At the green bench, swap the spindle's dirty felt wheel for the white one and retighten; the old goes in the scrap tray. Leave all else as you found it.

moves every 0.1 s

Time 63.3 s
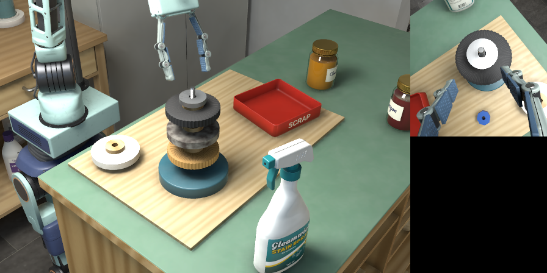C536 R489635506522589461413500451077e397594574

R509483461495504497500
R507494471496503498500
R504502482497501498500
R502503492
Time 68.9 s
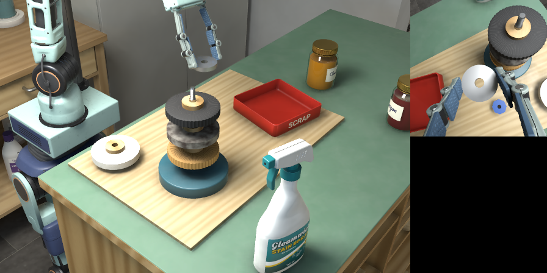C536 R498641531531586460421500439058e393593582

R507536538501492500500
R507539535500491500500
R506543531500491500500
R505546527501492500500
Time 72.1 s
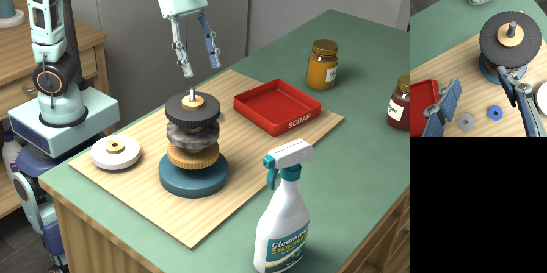C536 R496641521529587460418500442064e395593580

R491477454499508500500
R492483455499507500500
R493489460499506500500
R494497471499504500500
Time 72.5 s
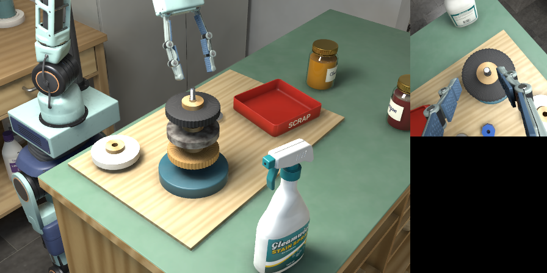C536 R492631499523587456412500453064e405594576

R497504483500502500500
R498504492
hold
hold
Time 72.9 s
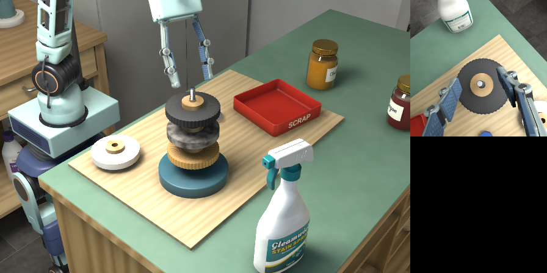C536 R491633495523587456411500454064e406595575

hold
hold
hold
R501508500
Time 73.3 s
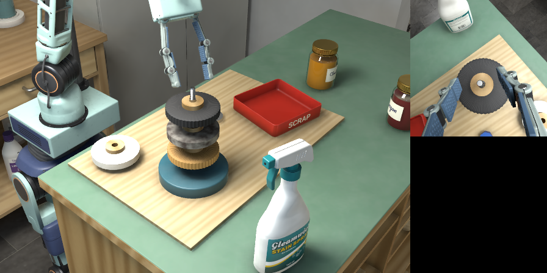C536 R491633495523587456411500454064e406595575

R501517500
R501522500
R500523501
R500520501
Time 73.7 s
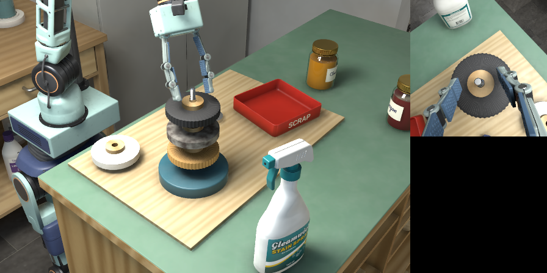C536 R492642495523587456411500454064e405594576

R500515500
R500508500
hold
hold
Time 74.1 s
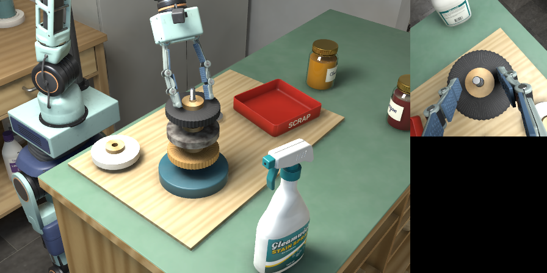C536 R492645495523587456411500454064e404594576

R500499500500500500477
hold
hold
hold
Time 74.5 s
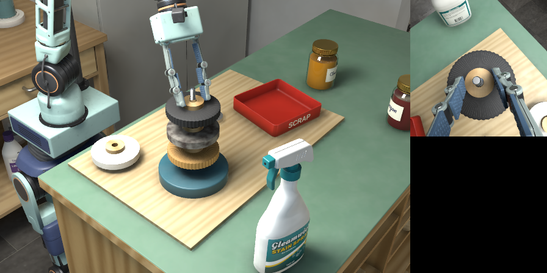C536 R492645495523587456411500454047e404594576

hold
hold
R500501500500500500493
R500501500500500500504
